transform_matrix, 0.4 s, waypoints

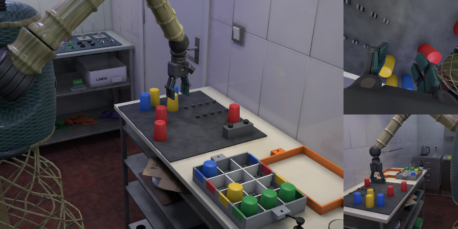R 715 117 123, -1 -1 -100, -94 -35 1, 67. Base. Camera 227 -1512 841, 25 87 -44, 96 -27 1
matrix: 0.349 -0.937 -0.006 0.715 -0.937 -0.349 -0.006 0.117 0.004 0.008 -1.000 0.123; gripper: 0.067
base: 0.000 0.000 0.000

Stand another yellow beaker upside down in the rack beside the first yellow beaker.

matrix: 0.372 -0.928 -0.006 0.716 -0.928 -0.372 -0.002 0.201 0.000 0.006 -1.000 0.123
